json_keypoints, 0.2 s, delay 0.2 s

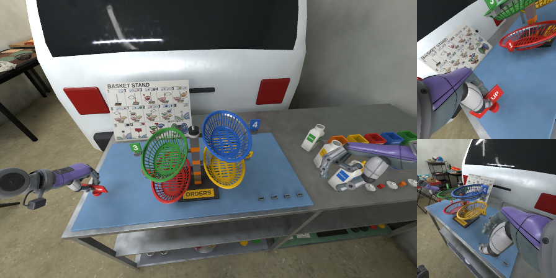R 310 -332 1054, -17 47 -87, 94 34 1, 23, tips 15 28 125, 24 66 125, 6 66 125, -10 40 66. L 468 370 875, 5 -3 -100, -86 50 -6, 0, tips 16 -40 123, 19 -55 125, 5 -51 125, -10 -42 57. Base. Head -6 44. Camera 136 -9 1386, 72 -8 -69, -11 -99 0
{"right": {"points": [329.8, -388.1, 1158.4, 289.5, -339.0, 1054.3, 330.4, -324.2, 1054.6], "thumb": [15.2, 27.5, 124.5], "index": [24.1, 65.9, 125.1], "middle": [6.1, 66.1, 125.3], "ring": [-9.9, 40.3, 65.6]}, "left": {"points": [461.4, 373.3, 994.5, 458.9, 374.5, 874.1, 476.2, 364.5, 875.3], "thumb": [15.9, -40.4, 123.4], "index": [18.7, -55.5, 124.9], "middle": [5.4, -51.5, 124.8], "ring": [-10.2, -41.6, 56.8]}, "base": [0.0, 0.0, 0.000], "head": [-0.108, 0.760]}

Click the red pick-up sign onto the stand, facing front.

{"right": {"points": [329.9, -388.0, 1158.4, 289.5, -339.0, 1054.3, 330.5, -324.1, 1054.5], "thumb": [15.2, 26.9, 124.3], "middle": [6.1, 65.4, 125.3], "ring": [-9.9, 40.3, 65.7]}, "left": {"points": [461.7, 367.3, 1004.6, 459.1, 369.6, 884.3, 476.9, 359.5, 885.4], "thumb": [19.3, -73.9, 105.2], "index": [19.8, -36.7, 116.0], "middle": [4.1, -35.2, 115.0], "ring": [-10.2, -42.6, 56.2]}, "base": [0.1, -0.1, 0.000], "head": [-0.110, 0.760]}
